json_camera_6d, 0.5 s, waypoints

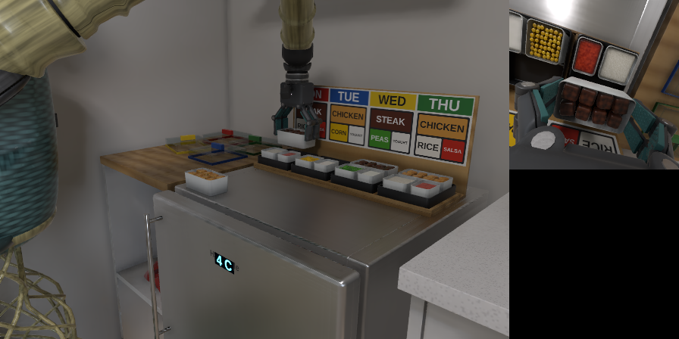R 117 -96 1164, 1 96 28, -68 -20 70, 103. Base. Camera 315, -1 -96 -27
{"arm": {"position": [0.117, -0.096, 1.164], "rotation": [-0.730, 0.197, -0.655, -0.684, -0.198, 0.702], "gripper": 0.103}, "base": [0.000, 0.000, 0.000]}

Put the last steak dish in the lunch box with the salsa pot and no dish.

{"arm": {"position": [0.116, -0.074, 1.170], "rotation": [-0.736, 0.196, -0.648, -0.677, -0.200, 0.708], "gripper": 0.101}, "base": [0.000, 0.000, 0.000]}
